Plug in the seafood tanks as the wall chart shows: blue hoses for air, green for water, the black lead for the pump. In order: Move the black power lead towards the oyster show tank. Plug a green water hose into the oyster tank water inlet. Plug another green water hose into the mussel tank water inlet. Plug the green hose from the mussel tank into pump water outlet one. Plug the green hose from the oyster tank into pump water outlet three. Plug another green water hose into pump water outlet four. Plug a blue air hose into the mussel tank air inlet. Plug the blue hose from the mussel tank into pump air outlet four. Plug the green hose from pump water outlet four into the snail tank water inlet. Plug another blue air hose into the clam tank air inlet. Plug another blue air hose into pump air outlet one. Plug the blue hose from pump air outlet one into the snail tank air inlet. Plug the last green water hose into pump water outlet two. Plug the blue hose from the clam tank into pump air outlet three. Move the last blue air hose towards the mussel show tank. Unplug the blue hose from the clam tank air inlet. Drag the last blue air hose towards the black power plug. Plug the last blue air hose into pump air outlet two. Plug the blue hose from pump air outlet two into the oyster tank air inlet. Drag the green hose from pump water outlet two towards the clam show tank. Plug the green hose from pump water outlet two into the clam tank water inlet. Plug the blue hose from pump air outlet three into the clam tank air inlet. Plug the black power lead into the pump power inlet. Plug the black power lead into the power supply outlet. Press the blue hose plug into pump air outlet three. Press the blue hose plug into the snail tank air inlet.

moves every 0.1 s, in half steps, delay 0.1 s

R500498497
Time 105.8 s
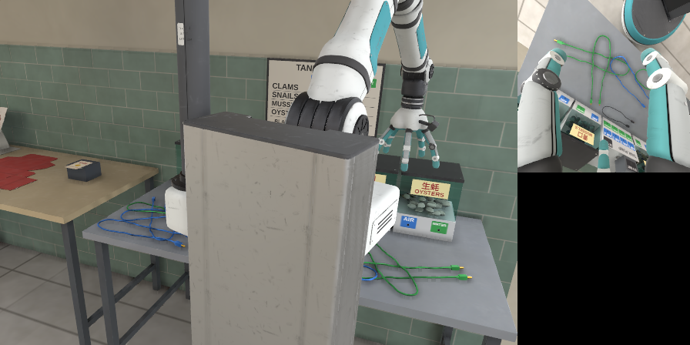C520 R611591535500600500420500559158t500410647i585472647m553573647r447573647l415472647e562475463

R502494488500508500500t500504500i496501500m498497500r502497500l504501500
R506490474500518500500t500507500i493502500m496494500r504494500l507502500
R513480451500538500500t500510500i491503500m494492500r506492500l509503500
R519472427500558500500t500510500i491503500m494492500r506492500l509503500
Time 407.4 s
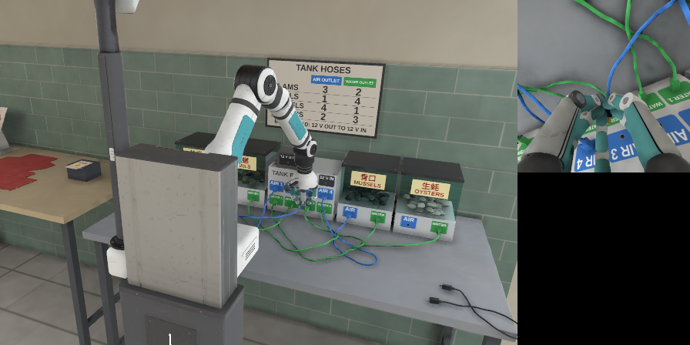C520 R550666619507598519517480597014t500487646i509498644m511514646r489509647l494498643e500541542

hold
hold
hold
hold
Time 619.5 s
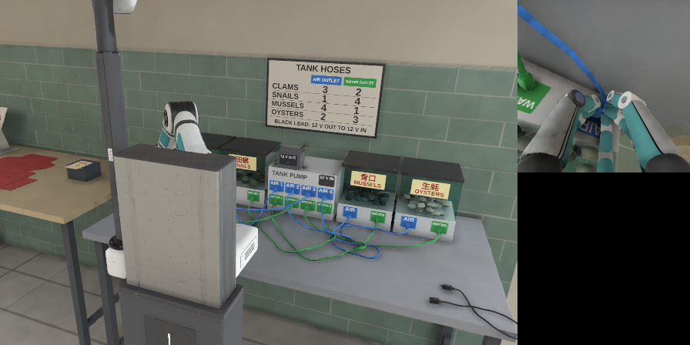C520 R418680684517589542431481569004t500487645i510494645m506503642r498511644l487488642e441573575

R503494500t500501497i496504494m498502498r499495495l500504498
R501494496t500486501i514499500m509517504r489510501l488499503
R501494493t500479502i522496502m514523505r484516502l482497505
R497492485t500479502i523495502m513521505r484516502l482498505
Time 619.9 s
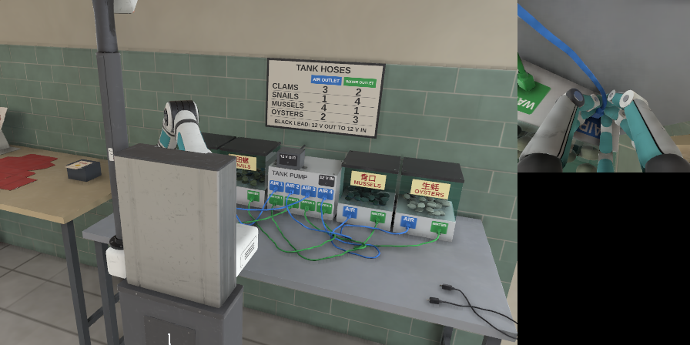C520 R419680684517589543430480569010t500485644i512494644m507507641r496514644l485488642e441572575

R494488482t500490501i514496502r484515503l489502503
R494482482495500503500i505498501r485512503
R496476483489502504500i500499500r488509502l499502500
R497466482484502507500r491506501
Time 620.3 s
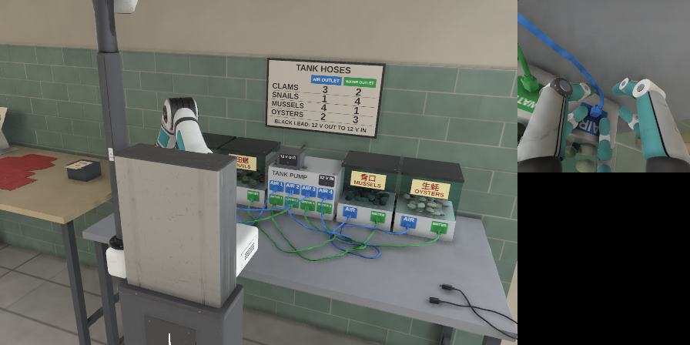C520 R417678680516589542430480569052t500466646i533490647m519527646r481528646l468489647e441569573

R498458477479500509500
R501460480481500507500r502498500
R503468484485500506500r506495500
R503482490r506495500
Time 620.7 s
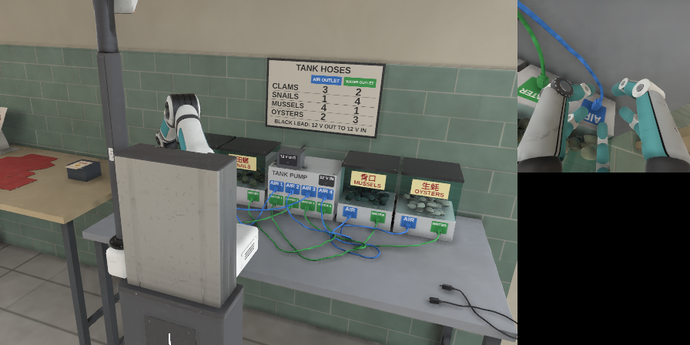C520 R417671676512595530431486571058t500466647i532489646m520527646r473533647l468489647e443566572

R501492496496500502500r504496500
hold
hold
R503492487
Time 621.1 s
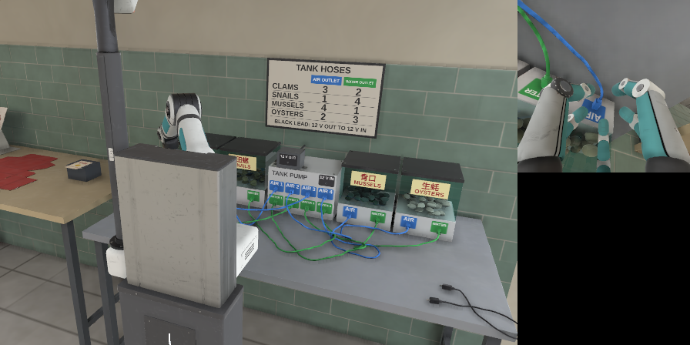C520 R417669675510596526432488572052t500466647i532489646m520527646r479528647l468489647e444566572

R506484474
R509472455
R511466437499498502500
R518458419497496500500
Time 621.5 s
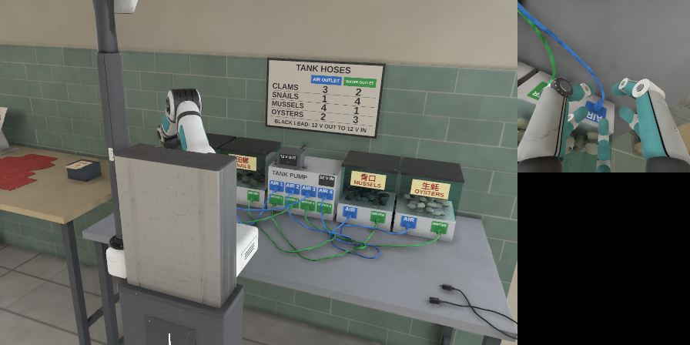C520 R418666670510596526432488572052t500466647i532489646m520527646r480527647l468489647e445560568

R526454407496496499500
R535454402496498499500
R545458397494496500500
R555462394494496500500
